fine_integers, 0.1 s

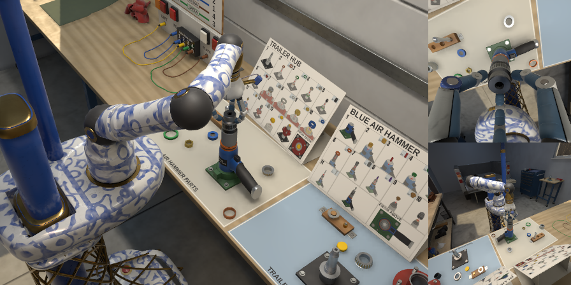R 439 -66 270, 3 1 -100, -76 -65 -3, 48, tips 0 -32 147, 28 16 146, -27 16 146. Base. Camera -284 -983 1231, 43 59 -68, 81 -58 0
43906,-6641,27031,-28323,12982,-389,4834,0,-3240,14652,2783,1604,14640,-2743,1644,14626,0,0,0

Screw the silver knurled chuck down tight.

43869,-6614,26986,-30648,6161,-504,4239,0,-2690,14652,2333,1354,14640,-2343,1394,14626,-6,-17,0
